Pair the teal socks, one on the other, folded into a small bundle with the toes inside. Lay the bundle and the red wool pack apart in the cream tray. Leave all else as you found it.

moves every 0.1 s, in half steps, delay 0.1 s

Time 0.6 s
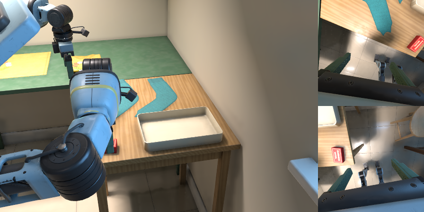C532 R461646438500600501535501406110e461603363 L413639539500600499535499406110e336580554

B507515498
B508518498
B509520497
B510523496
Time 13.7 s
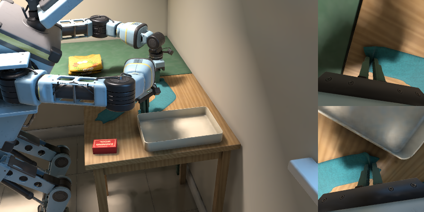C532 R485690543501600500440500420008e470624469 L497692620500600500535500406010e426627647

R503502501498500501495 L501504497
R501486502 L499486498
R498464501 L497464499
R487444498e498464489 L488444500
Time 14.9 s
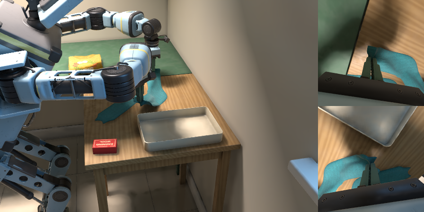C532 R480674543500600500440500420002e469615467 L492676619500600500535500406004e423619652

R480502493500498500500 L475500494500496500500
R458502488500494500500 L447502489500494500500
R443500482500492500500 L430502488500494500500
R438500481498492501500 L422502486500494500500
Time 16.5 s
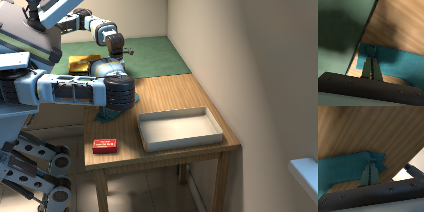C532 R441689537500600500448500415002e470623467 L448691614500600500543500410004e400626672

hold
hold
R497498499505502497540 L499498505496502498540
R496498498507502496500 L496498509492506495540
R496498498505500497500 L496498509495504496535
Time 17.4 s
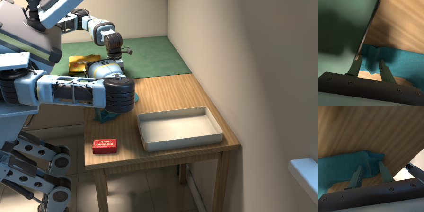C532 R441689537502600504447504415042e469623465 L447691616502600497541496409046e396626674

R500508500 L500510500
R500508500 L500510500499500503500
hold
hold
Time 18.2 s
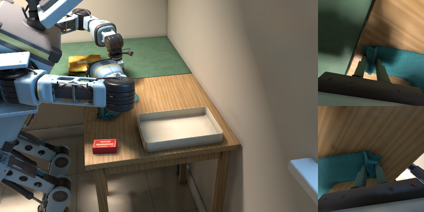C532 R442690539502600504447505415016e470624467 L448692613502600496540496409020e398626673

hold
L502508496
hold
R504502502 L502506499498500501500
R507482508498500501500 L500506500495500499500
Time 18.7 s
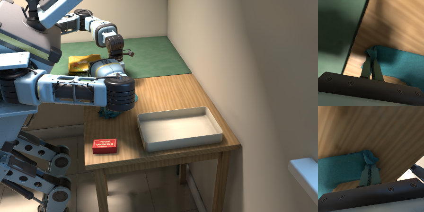C532 R443690541503600504447505415005e470624468 L449692611502600497541496409006e401626672

R511460514497496502500 L500504500488500495500
R515446526493492504500 L499504498483500494500
R521446536490490506500e502458543 L499502498479500492500
R528454548488486507500e502466555 L500500500479500492500
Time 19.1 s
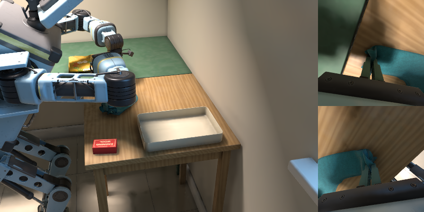C532 R445683544501600501450501414005e470620472 L449691611505599489540488409006e397627674

R534466554487484505500 L500498500479500492500
R534478557485484506500 L500498500482500492500
R533486560485482506500 L500498500484500493500
R526498564484482505500 L500498500488500495500
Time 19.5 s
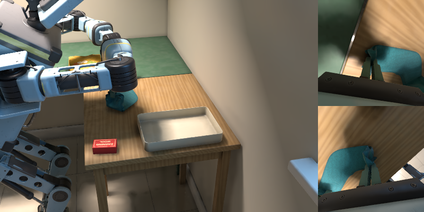C532 R452675555496599491460490409005e470615486 L449691611511596475539472412006e389629678

R518508566484482505500 L500498500492500498500
R514522564485482502500 L500498500496500498500
R513532557487484501500
R511540542489488502500
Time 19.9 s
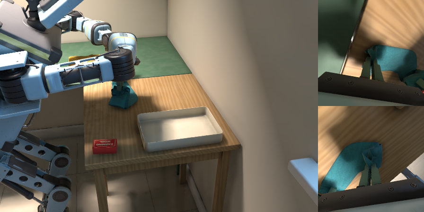C532 R456676569494597478473477406005e466616505 L449690611514594469539466414006e385630679

R507542528492490502500
R503536517496494500500
R502528511497496499500
hold
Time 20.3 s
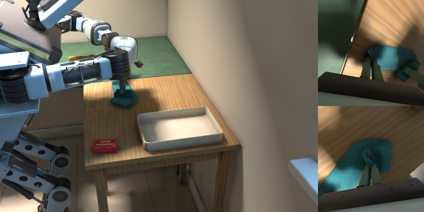C532 R458684576494596471481471406005e461621516 L449690611514594469539466414006e385630679

R501506502
hold
hold
R501496506500500500525
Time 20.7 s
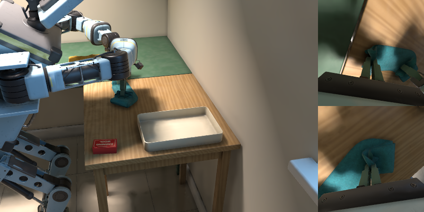C532 R458687577494595471481470406005e461622518 L449690611514594469539466414006e385630679

R503488512503500501500
R503466512515500498500
R502446503526502494500 L501496497
R507444473528518493500 L503478489503504501500
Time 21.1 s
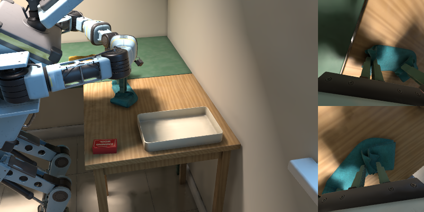C532 R458681579496597478481478404030e461621517 L449690611514594469539466414006e385630679

R512456437522534494500 L509456481508506502500e536476486
R515470412511544496500e528474390 L516446468515510505500e561466473
R516482400505550497500e519480391 L520446458521514508500
R515488396501554497500e511484389 L523454452524518509500
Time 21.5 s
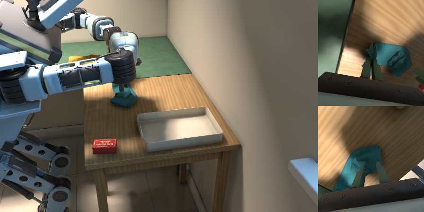C532 R461672565498600493455492411030e468614496 L452681606510597476534474410006e393625676

R516488393501554497500 L526460445526518508500
R517486395502552499500 L525470441527518507500
R517488395502552499500 L525478436531520505500
R517488395501552497500 L520486435533522504500
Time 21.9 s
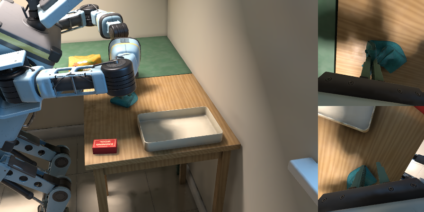C532 R465670541497600495423495436030e469612471 L457673593501600495522495403006e413618662

R517488395501552497500 L511492433533524504500
R518486397501554497500e463494394 L502502432534524503500
R518486397501554497500e453494397 L494512431535524500500
R517486395501552497500e447496401 L490522436534524499500
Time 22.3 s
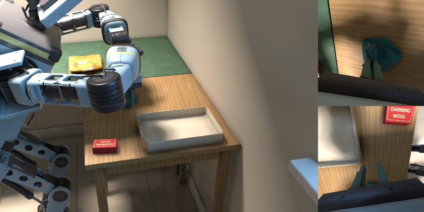C532 R469667518498600498404497472030e463611447 L459672578499598520503520402006e429612641

R516488398501550497500 L491532445530520499500e533496402
R515488408501546497500 L494536459522516498500
R512490421501540497500 L494540471515512498500e514502441
R511494440502530499500 L497538483511508498500e508492454
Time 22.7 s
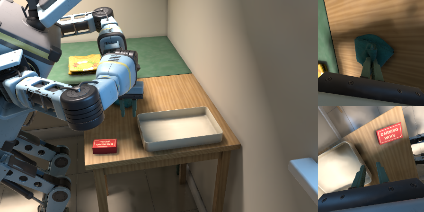C532 R472665497499600499400499508030e451611426 L458679568504592540490540409006e437611620

R508494458502520499500 L499526491506504499500e504496472
R504496479499510498500 L501514495e502500487
R500500493
R503498501500500500500
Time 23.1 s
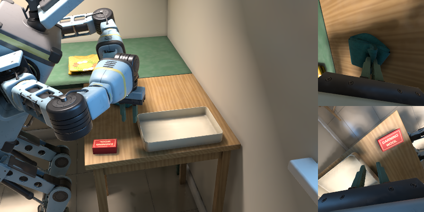C532 R473663489500600500402500521030e444613419 L458684566506590543488543411006e438611613

R500502500
R500500500500500500540 L500498500500500500540
R500500500500500500540 L498496492500500500540
R500500500500500500540 L496494481500500500540
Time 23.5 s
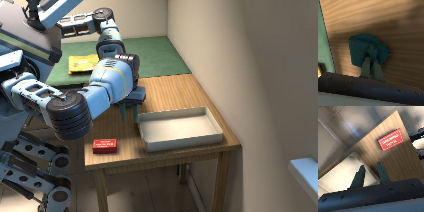C532 R473664489500600500402500521041e444612419 L458684566506590543488543411014e438611613

R500500500500500500540 L495478475492502502528
R498500501500500500540 L496454477479500503500
R496502521500500500533 L491440505472496503500
R493504548 L482440541472494503500
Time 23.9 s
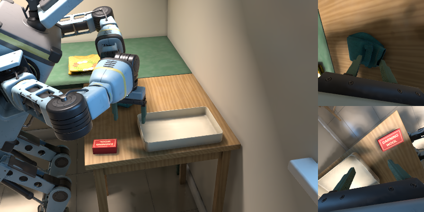C532 R473664490500600500402500522098e444612419 L457677561505594533488534407050e438609614

R488506574 L477454572479490503500
R486508590 L477472590487488501500e456488610
R483508598 L476482598491488501500e446486606
R483508598e553488585 L476484600491488501500
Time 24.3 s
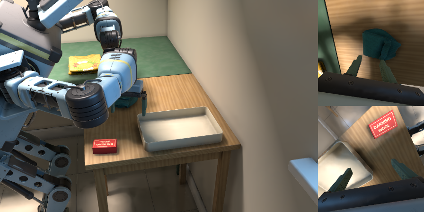C532 R470665506500600500402500521110e453611429 L452668577502598519495519402050e430606636

R483508598e548488593 L475482599491486501500
R484508600e541488594 L476482598493486500500
R483510598 L476484598494488501500
R483510598 L475482599494488501500
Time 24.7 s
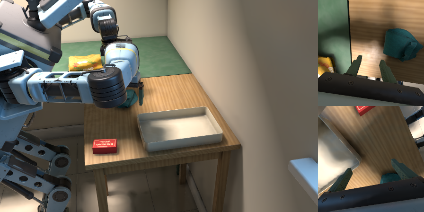C532 R467667528500600500402500521110e464609449 L446664599501599513505513401050e415605658

R483508598499500498500 L475482599493488500500
R485508597 L476482598493488500500
R484508595e510498596 L476482598492486502500
R484510595e502498594 L476482598492486502500
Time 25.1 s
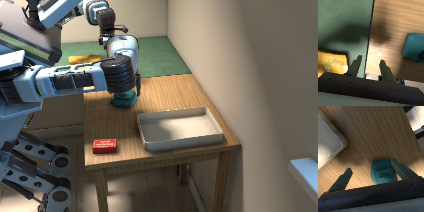C532 R463669550500600499402500522110e469609472 L440660620500600507514506401050e394608674

R486508587 L478484589493488500500
R487506577 L480486577495490499500
R491504559 L484488560496492500500
R492504542 L489492544498494501500
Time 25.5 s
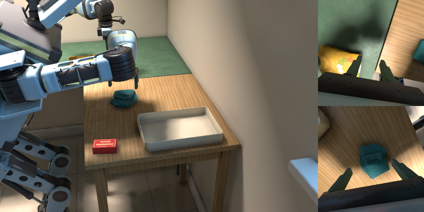C532 R460670568500600499402500522110e469610491 L435657639500600501523501403050e375611682

R496502525 L494496525
R501500509502500499500 L499498510500498500500
hold
hold
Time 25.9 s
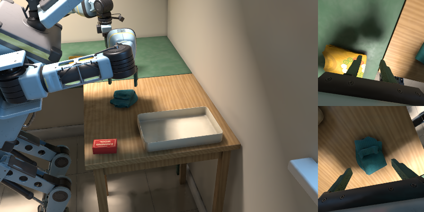C532 R459671573500600500402500522110e467610497 L434656643500600500525500403050e370613683

R501530497
R501560497
R501574497
R502574499
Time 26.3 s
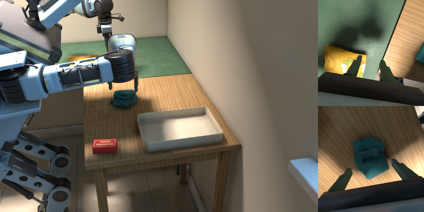C532 R460679572500600500402500522110e468614497 L434656643500600500525500403050e370613683

R502560499
R500542500
R500522500
hold
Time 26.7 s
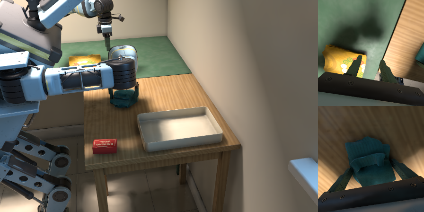C532 R460690572500600500402500522109e468621498 L434656643500600500525500403050e370613683

hold
hold
R500502500501498502460
R500500500501498502460
R499500498499500503460
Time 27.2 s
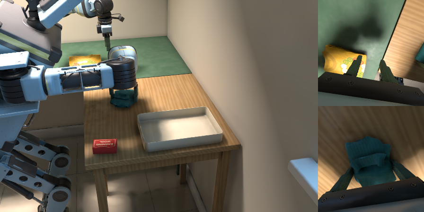C532 R460690572501600500402501521095e468621498 L434656643500600500525500403050e370613683

R499500498499500503490
R500500500501500502490
R500500500500500500490
R499500498500500500490
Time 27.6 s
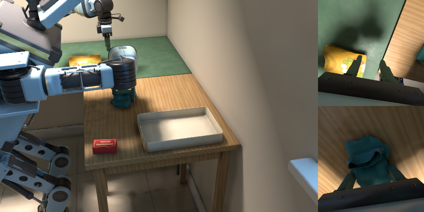C532 R460690572500600500402500521068e468621497 L434656643500600500525500403050e370613683

R500500500498500501490
R500500500498500501490
R498500501500500500490
R500500500500500500490
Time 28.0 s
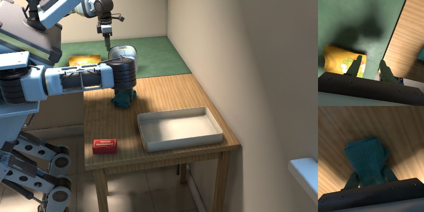C532 R460690572500600500402500521056e468621498 L434656643500600500525500403050e370613683

R500500500500500500490
R500502500500500500490
R500498500500500500490
R500476500501500502490
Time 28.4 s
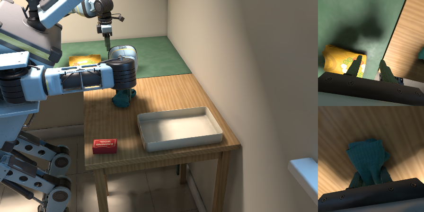C532 R460690572500600500402500521034e468621498 L434656643500600500525500403050e370613683

R501452497501500502490e501468490
R509436488500500500490
R516432476500500500490
R519440470500500500490
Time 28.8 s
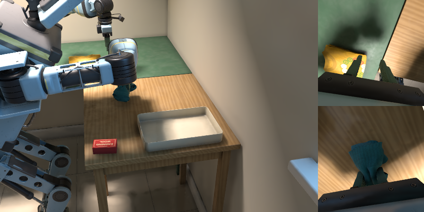C532 R461679570500600500402500521020e468616496 L434656643500600500525500403050e370613683

R519456473500500500490
R511478484500500500490
R504494495498500501491
R500498500498502501491
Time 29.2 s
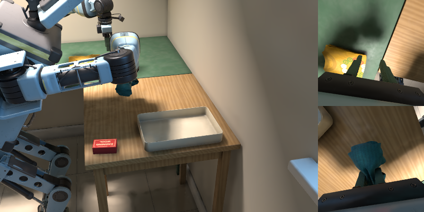C532 R464672565500600500402500521017e469611490 L434656643500600500525500403050e370613683

R498500501500500500492
hold
hold
R518498475500496500500
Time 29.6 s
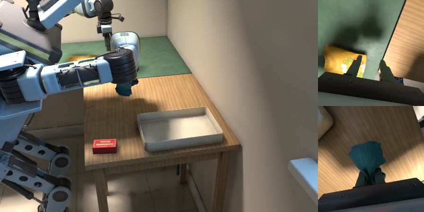C532 R464672566500600500402500521017e469611490 L434656643500600500525500403050e370613683

R535498449500490500500
R546496429500486500500
R552496418500484500500
R557496415498482501500
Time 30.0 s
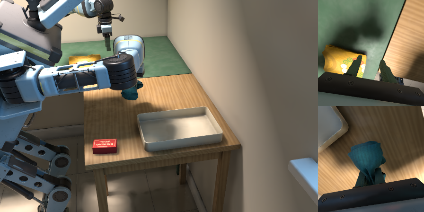C532 R472671554500600500401500513017e470611480 L434656643500600500525500403050e370613683

R559496414498482501500e491498422
R559496414500482500500e488496428
R556496414500482500500
R556496414498482501500
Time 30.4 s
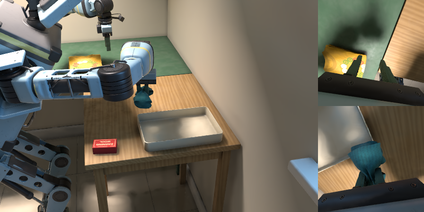C532 R485670535500600501400500500017e468611463 L434656643500600500525500403050e370612683

R557496415498482501500
R557496415500482500500
R555502416499480498500
R546528429499484498500
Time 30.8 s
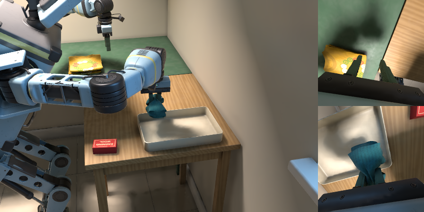C532 R497669516500600500401500486017e464613449 L434656643500600500525500403050e370612683

R536556446500488500500
R519570470500492500500
R507568489e501522497
R500556500 Le500498500
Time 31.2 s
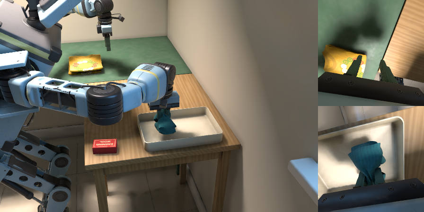C532 R504682506500600500402500479016e462618443 L434656643500600500525500403050e370612683

R499538503
R501520502
hold
hold
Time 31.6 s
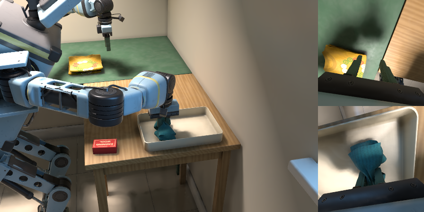C532 R504689507500600500402500479016e462621444 L434656643500600500525500403050e370612683

hold
R500500500500500500540
R500494500500500500540
R500472500500500500540
R500444500500500500540
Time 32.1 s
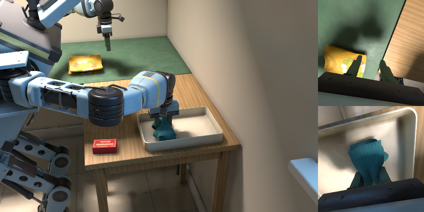C532 R504688506500600500402500479041e462621443 L434656643500600500525500403050e370612683

R496420498500500500540
R488410495500496500537
R472434488498478501500
R454466481498460501500
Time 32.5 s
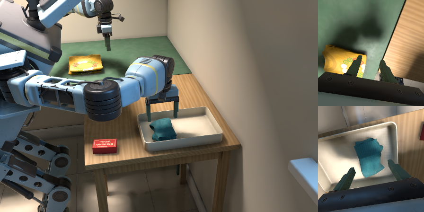C532 R502671506500600500403501476099e461614442 L434656643500600500525500403050e370612683

R440490473501452502500
R433500470501448502500
R431506469498446501500
R432506471498446501500
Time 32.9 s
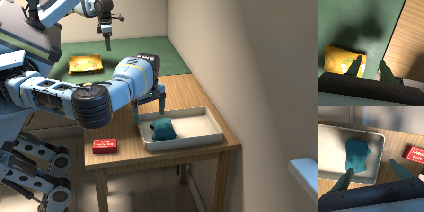C532 R488669500500600500419500442100e456614432 L434656643500600500525500403050e370612683

R433506470501448502500
R431506469501448502500
R430506467499448503500e461502458
R431506469499448503500e462502462
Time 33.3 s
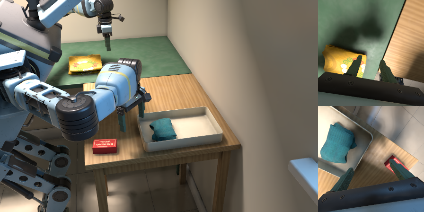C532 R473670493501600500448500414100e448616422 L434656643500600500525500403050e370612683

R432506471501448502500e459504462
R434506471500448500500
R443504473500454500500
R449504477499462503500
